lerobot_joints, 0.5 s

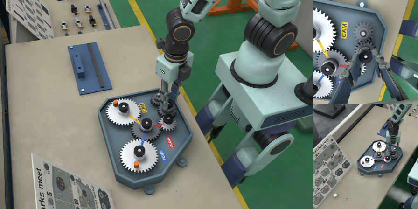R joints -12 9 -20 145 6 26 -127, 299 -32 101, 0 0 -100, -91 -41 1, 31. Torso joints 405. Base. Camera 605 551 828, -27 -60 -75, -94 34 7
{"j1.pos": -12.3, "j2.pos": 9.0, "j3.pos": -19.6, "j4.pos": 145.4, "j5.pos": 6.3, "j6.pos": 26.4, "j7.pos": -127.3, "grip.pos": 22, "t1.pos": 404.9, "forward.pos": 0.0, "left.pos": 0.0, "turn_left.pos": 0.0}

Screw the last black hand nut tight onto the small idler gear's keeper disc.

{"j1.pos": -12.3, "j2.pos": 9.0, "j3.pos": -19.6, "j4.pos": 145.4, "j5.pos": 6.3, "j6.pos": 26.4, "j7.pos": -127.3, "grip.pos": 13, "t1.pos": 404.9, "forward.pos": 0.0, "left.pos": 0.0, "turn_left.pos": 0.0}
